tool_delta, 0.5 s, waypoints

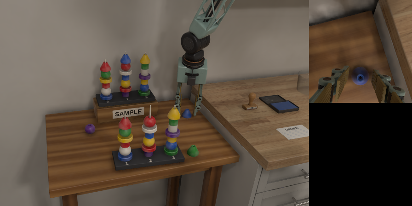R 180 682 1223, 2 99 17, 100 0 -10, 57. Base. Camera 720, 2 47 88, 100 -5 0

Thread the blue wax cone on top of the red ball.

R499500508500500500480 B500500500
